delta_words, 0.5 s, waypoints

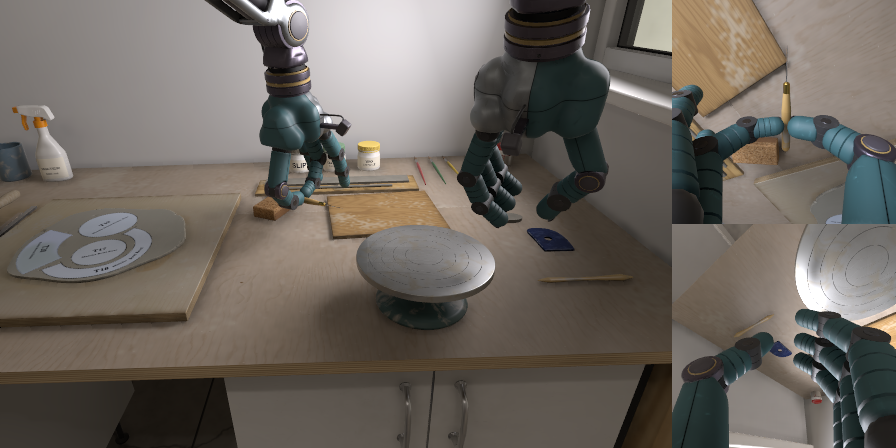R 275 273 599, 18 95 27, -84 0 55, 29, tips 0 -30 232, 37 28 235, 0 27 235, -37 27 235. L -83 381 867, 4 100 9, -47 10 -88, 4, tips 0 20 208, 37 -124 233, 0 -12 210, -37 -125 232. Camera 464, -1 45 89, 100 3 0

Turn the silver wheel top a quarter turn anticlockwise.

R right 24 up 23 near 43 tipleft 1 close 1t500500500i500500500m500500500r500500500 L left 63 down 6 away 101 tipaway 6 ccw 16 tipright 5 close 4t500497498i500500500m500506496r500500500
